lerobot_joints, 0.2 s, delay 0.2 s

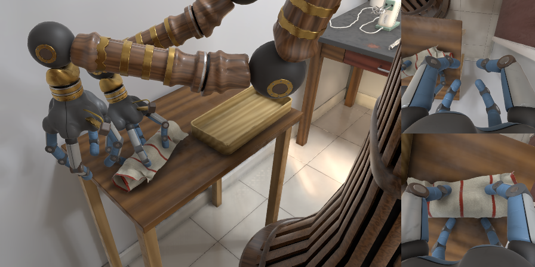R joints -42 41 39 31 -17 -85 -18, 582 118 34, -34 5 -94, 75 61 -24, 108, tips 0 -64 179, 64 -1 179, 0 64 179, -63 0 179. L joints -46 17 66 99 -16 -105 -89, 592 319 165, 0 0 -100, -42 91 0, 60, tips 0 40 179, 39 0 179, 0 -40 179, -40 0 179. Torso joints 627. Base. Camera 124 756 679, 31 -73 -61, -93 -37 -4
{"right_j1.pos": -41.7, "right_j2.pos": 41.4, "right_j3.pos": 38.8, "right_j4.pos": 31.2, "right_j5.pos": -17.0, "right_j6.pos": -85.5, "right_j7.pos": -18.4, "right_grip.pos": 55, "right_thumb_x.pos": 0.0, "right_thumb_y.pos": -63.6, "right_thumb_z.pos": 179.0, "right_index_x.pos": 64.2, "right_index_y.pos": -0.6, "right_index_z.pos": 178.8, "right_middle_x.pos": 0.3, "right_middle_y.pos": 63.5, "right_middle_z.pos": 178.5, "right_ring_x.pos": -62.8, "right_ring_y.pos": 0.2, "right_ring_z.pos": 178.6, "left_j1.pos": -45.7, "left_j2.pos": 17.1, "left_j3.pos": 66.4, "left_j4.pos": 98.5, "left_j5.pos": -16.0, "left_j6.pos": -105.0, "left_j7.pos": -89.1, "left_grip.pos": 31, "left_thumb_x.pos": 0.0, "left_thumb_y.pos": 39.7, "left_thumb_z.pos": 178.8, "left_index_x.pos": 39.3, "left_index_y.pos": -0.3, "left_index_z.pos": 179.2, "left_middle_x.pos": 0.1, "left_middle_y.pos": -39.8, "left_middle_z.pos": 178.8, "left_ring_x.pos": -39.7, "left_ring_y.pos": -0.3, "left_ring_z.pos": 179.0, "t1.pos": 627.2, "forward.pos": 0.0, "left.pos": 0.0, "turn_left.pos": 0.0}

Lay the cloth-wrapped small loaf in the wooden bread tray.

{"right_j1.pos": -41.5, "right_j2.pos": 41.4, "right_j3.pos": 38.9, "right_j4.pos": 30.8, "right_j5.pos": -17.0, "right_j6.pos": -85.2, "right_j7.pos": -18.4, "right_grip.pos": 46, "right_thumb_x.pos": 0.0, "right_thumb_y.pos": -53.0, "right_thumb_z.pos": 179.0, "right_index_x.pos": 54.1, "right_index_y.pos": 0.3, "right_index_z.pos": 178.7, "right_middle_x.pos": 0.3, "right_middle_y.pos": 53.3, "right_middle_z.pos": 178.5, "right_ring_x.pos": -53.4, "right_ring_y.pos": 0.0, "right_ring_z.pos": 178.4, "left_j1.pos": -45.6, "left_j2.pos": 17.2, "left_j3.pos": 66.4, "left_j4.pos": 98.5, "left_j5.pos": -16.0, "left_j6.pos": -105.0, "left_j7.pos": -89.2, "left_grip.pos": 31, "left_thumb_x.pos": 0.0, "left_thumb_y.pos": 39.2, "left_thumb_z.pos": 179.1, "left_index_x.pos": 39.0, "left_index_y.pos": -0.3, "left_index_z.pos": 179.5, "left_middle_x.pos": 0.2, "left_middle_y.pos": -40.0, "left_middle_z.pos": 178.7, "left_ring_x.pos": -39.9, "left_ring_y.pos": -0.4, "left_ring_z.pos": 178.9, "t1.pos": 627.0, "forward.pos": 0.1, "left.pos": 0.1, "turn_left.pos": 0.0}
